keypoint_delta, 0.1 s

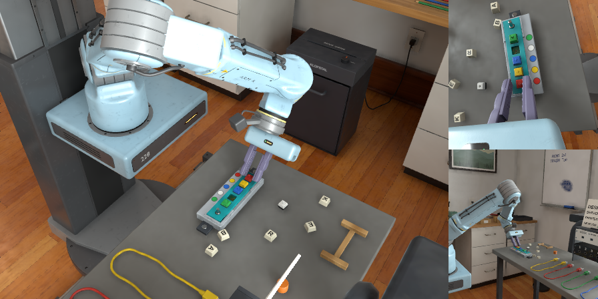R 46 670 640, -39 74 -54, -81 0 58, 19. Camera 1529, 0 69 72, 100 0 0

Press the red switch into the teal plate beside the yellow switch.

R499495500
